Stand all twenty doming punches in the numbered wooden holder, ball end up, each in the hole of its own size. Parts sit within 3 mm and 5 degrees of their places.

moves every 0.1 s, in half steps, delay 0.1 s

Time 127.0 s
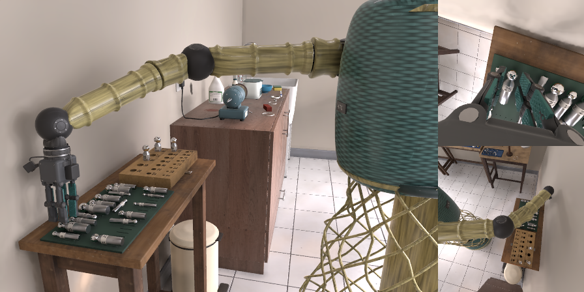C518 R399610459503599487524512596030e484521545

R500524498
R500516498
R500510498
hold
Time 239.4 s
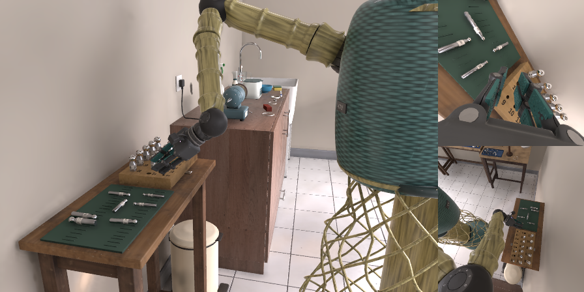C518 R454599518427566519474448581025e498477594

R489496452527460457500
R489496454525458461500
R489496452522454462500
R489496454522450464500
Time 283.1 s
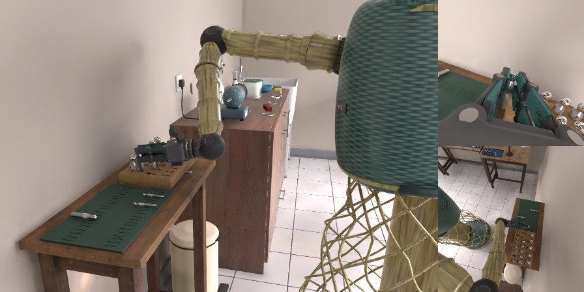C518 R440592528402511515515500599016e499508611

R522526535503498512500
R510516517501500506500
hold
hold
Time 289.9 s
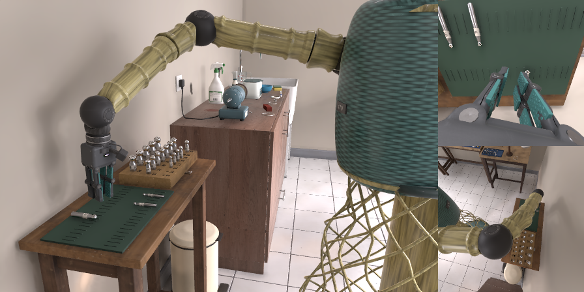C518 R417604479494600504450500414022e486497564

R477516469500474498500
R490508485500488500500
hold
R502500500
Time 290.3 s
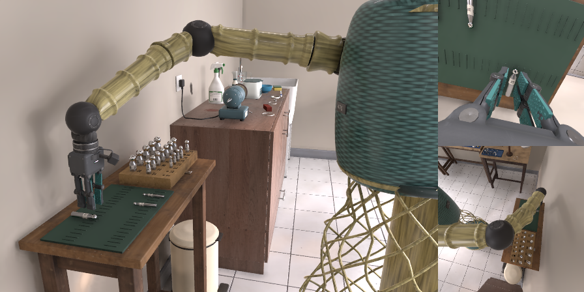C518 R412607473496600502470501405022e485503558

hold
R500506496
R498514496
R499524494500498500500
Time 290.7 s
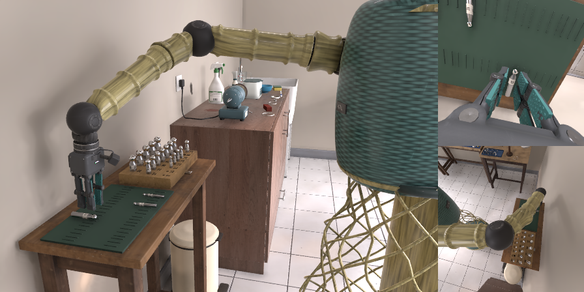C518 R413608473496600502470500405022e485504558

R498530496
R500528496500498500500
R500522498
R500518498
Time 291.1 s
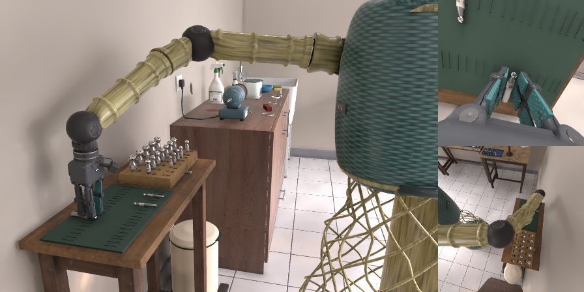C518 R412614472496600502471500404022e484508556

R500512498
hold
R500500498
hold
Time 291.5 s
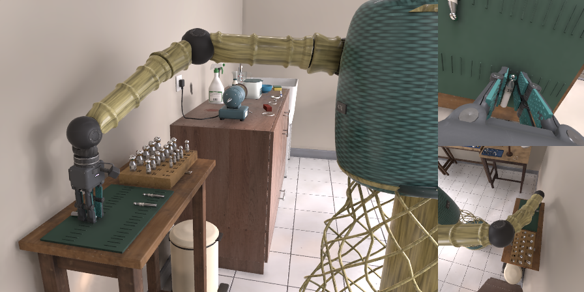C518 R412616472496600502471500404022e484510555

hold
hold
R502500500500500500478
hold
hold
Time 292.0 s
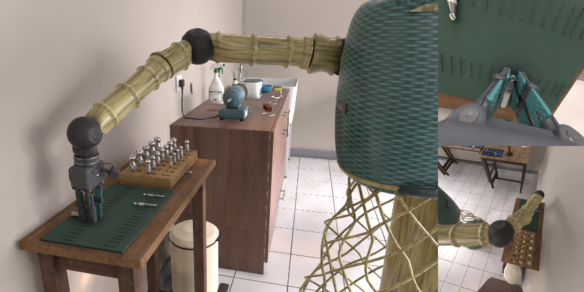C518 R412617472496600502471500404014e484510555

hold
R500486502
R500464502
R505434513500508504500
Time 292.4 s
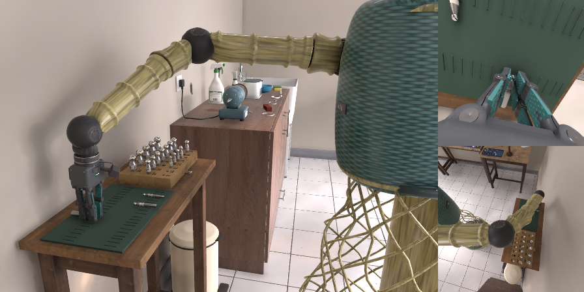C518 R412615472496600502471500404014e484509556

R519410530501522510500
R529408550500536518500
R535428562499548524500
R537450567497556528500
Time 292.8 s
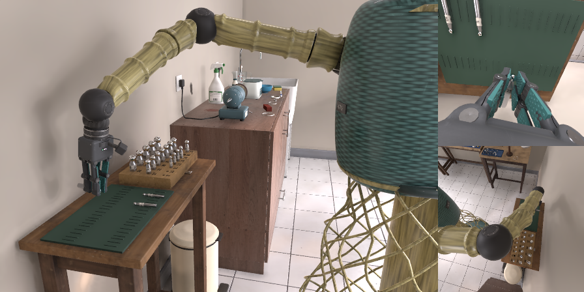C518 R416597480485599503453496412014e487494565

R536462569495558530500
R538466571491558529500
R540470573486558531500
R540474575484558532500
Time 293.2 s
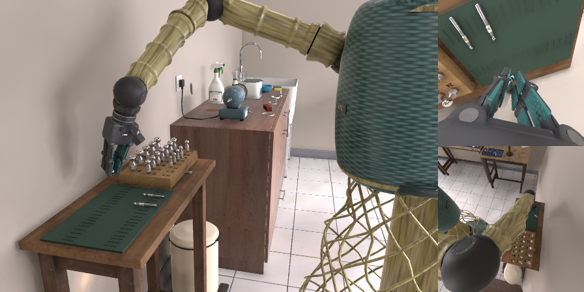C518 R424589495465593508423477441014e495475578

R540480573484554532500
R540480573480554532500
R540482573478552534500
R540486573476550535500
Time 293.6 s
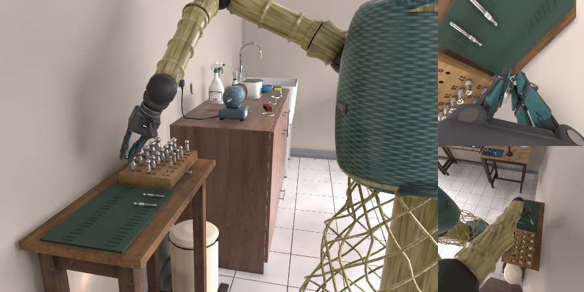C518 R433585511447584513416450480014e502465590

R540486571472548537500e525522579
R542488571470546537500e526538590
R542488573467544539500
R540490575465542538500
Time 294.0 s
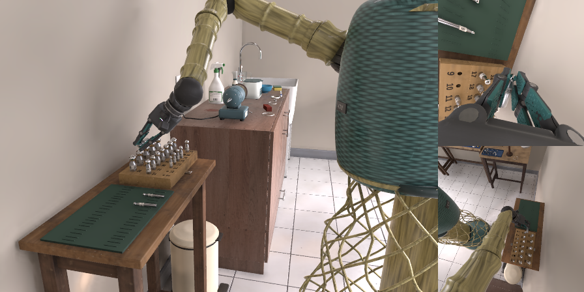C518 R442582527431571517432429521014e508468607

R540492575463540540500
R540494573463538540500
R542494573461534542500
R541496577459532542500
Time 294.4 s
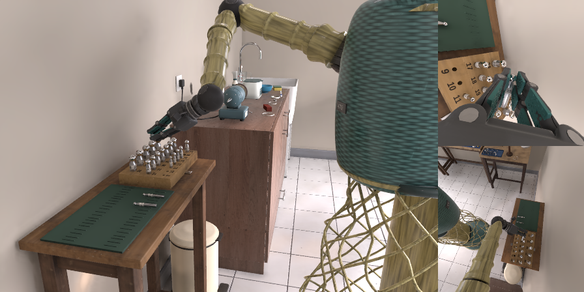C518 R450579543418554521466426557014e516481627

R541500577457530541500
R542502575455526543500
R542506575455522543500
R540512575455520543500
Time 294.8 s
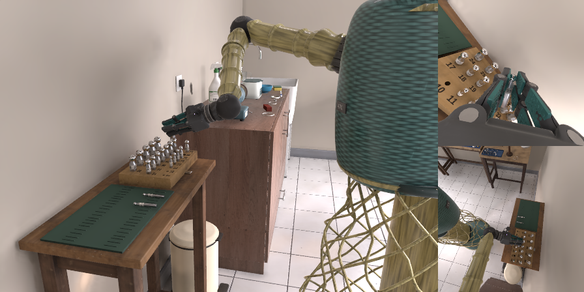C518 R459579560409535524501445584014e529497646

R538518573453516543500
R540532573453512543500
R542550573455510543500
R535564560464508534500
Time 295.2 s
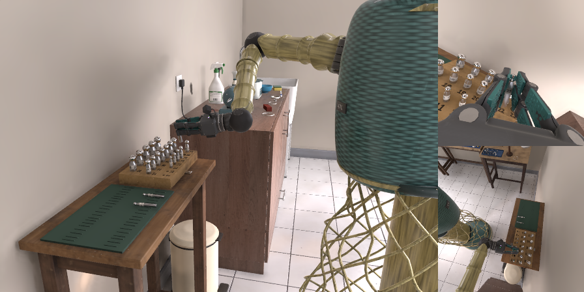C518 R468584576404514525523483596014e546513661

R520568537478504520500
R508554517491502509500
R502526504
hold
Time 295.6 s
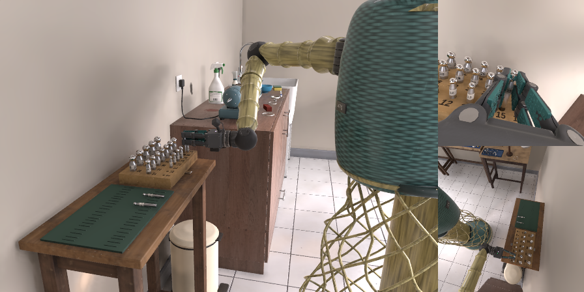C518 R471596583404504526526500596014e550523663

hold
hold
R498500498
hold
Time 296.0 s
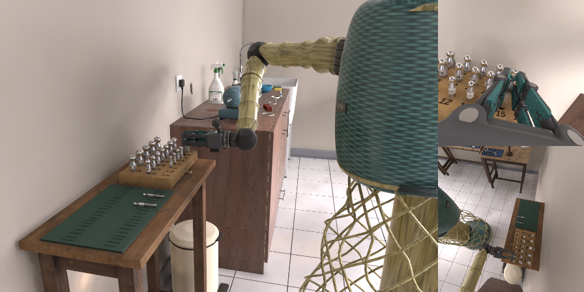C518 R471596584404504526527500596014e549523663

R500506498
R500512498
R500512498
R498506498
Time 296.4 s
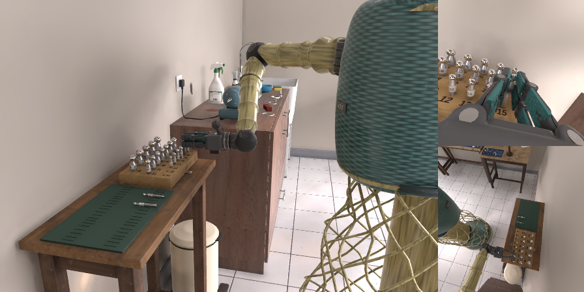C518 R471598583404504527527500596014e548524662

hold
hold
R500514500
R500528500
